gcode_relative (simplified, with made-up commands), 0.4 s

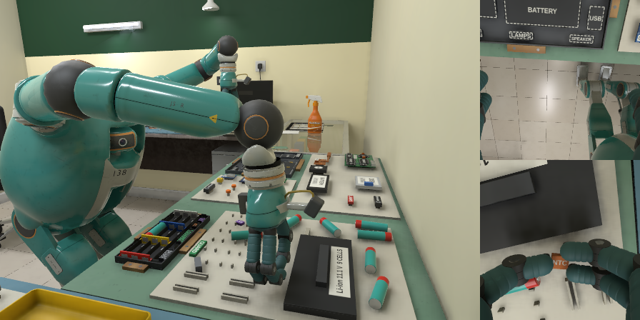R 683 -404 30, 13 -3 -99, -17 -99 1, 8, tips 0 -14 129, 12 8 129, -12 13 131. L 367 313 204, 0 0 -100, 0 -100 0, 126, tips 0 75 145, 12 -74 147, -12 -74 147. Base. Camera 767 -859 327, -29 93 -24, 96 29 -2

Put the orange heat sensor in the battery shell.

T1 G91 G1 X0.2 Y0.1 Z6.8 A0.0 B0.0 C0.0 S0.0
T1 M100 (index) 0.0 -1.1 0.3
T1 M100 (middle) 0.0 -0.7 -1.1
